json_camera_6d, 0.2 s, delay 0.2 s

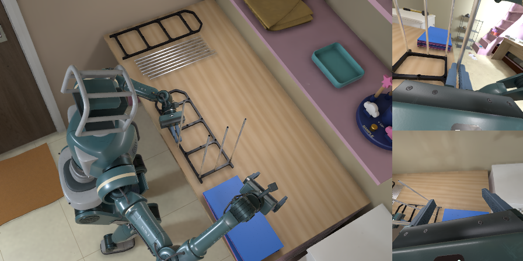R 249 191 1392, 53 -20 82, 71 64 -30, 110. L -80 39 1849, 31 91 -27, -94 25 -24, 7. Base. Camera 1728, 8 -49 -87
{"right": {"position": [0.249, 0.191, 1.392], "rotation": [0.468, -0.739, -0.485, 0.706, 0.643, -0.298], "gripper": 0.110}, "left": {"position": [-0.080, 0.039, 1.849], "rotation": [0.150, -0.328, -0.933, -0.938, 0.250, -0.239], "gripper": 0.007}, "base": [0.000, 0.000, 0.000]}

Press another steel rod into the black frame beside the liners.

{"right": {"position": [0.249, 0.191, 1.392], "rotation": [0.468, -0.739, -0.485, 0.705, 0.643, -0.298], "gripper": 0.110}, "left": {"position": [-0.083, 0.042, 1.847], "rotation": [0.140, -0.333, -0.933, -0.943, 0.241, -0.227], "gripper": 0.000}, "base": [0.000, 0.000, 0.000]}
